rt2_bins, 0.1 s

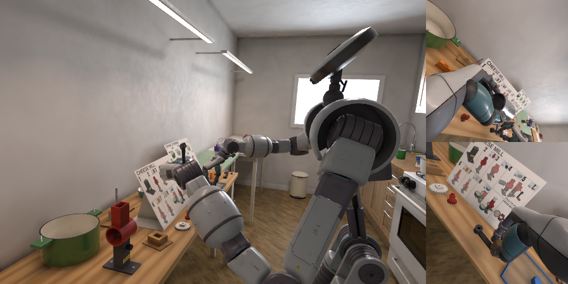R 620 -371 956, -3 4 -100, 93 37 -1, 10, tips 21 38 153, 32 68 155, 5 69 154. L 650 45 1165, 5 -100 -4, -93 -6 36, 47, tips 22 -22 153, 30 -89 155, 6 -89 154. Base. Camera 217 1044 1453, 27 -95 -17, -96 -28 4

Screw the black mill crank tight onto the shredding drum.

0 130 145 141 139 138 118 255 128 129 127 128 127 127 128 128 128 120 147 133 127 130 127 185 128 128 128 128 128 128 128 128 128 128 128 128
